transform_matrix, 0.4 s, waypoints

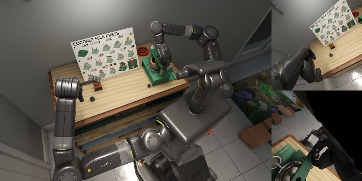R 376 -165 215, 0 0 -100, -100 6 0, 30, tips 15 24 125, 24 70 126, 6 68 126, -10 40 66, -21 39 60. L 373 370 320, -1 0 -100, -98 18 1, 21, tips 17 -22 107, 17 -72 108, 6 -43 74, -10 -40 66, -22 -39 60. Base. Camera -113 398 977, 45 -32 -83, -57 -82 1
right matrix: -0.056 -0.998 -0.002 0.376 -0.998 0.056 0.002 -0.165 -0.002 0.002 -1.000 0.215; gripper: 0.030; thumb: 0.015 0.024 0.125; index: 0.024 0.070 0.126; middle: 0.006 0.068 0.126; ring: -0.010 0.040 0.066; little: -0.021 0.039 0.060
left matrix: -0.184 -0.983 -0.006 0.373 -0.983 0.184 0.000 0.370 0.001 0.006 -1.000 0.320; gripper: 0.021; thumb: 0.017 -0.022 0.107; index: 0.017 -0.072 0.108; middle: 0.006 -0.043 0.074; ring: -0.010 -0.040 0.066; little: -0.022 -0.039 0.060
base: 0.000 0.000 0.000

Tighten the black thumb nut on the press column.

right matrix: -0.505 -0.863 -0.003 0.375 -0.863 0.505 -0.001 -0.165 0.002 0.002 -1.000 0.214; gripper: 0.012; thumb: 0.015 0.031 0.124; index: 0.023 0.063 0.125; middle: 0.006 0.064 0.125; ring: -0.010 0.040 0.065; little: -0.021 0.039 0.059
left matrix: -0.183 -0.983 -0.006 0.373 -0.983 0.183 0.000 0.370 0.001 0.006 -1.000 0.320; little: -0.021 -0.039 0.060
base: 0.000 -0.001 0.000
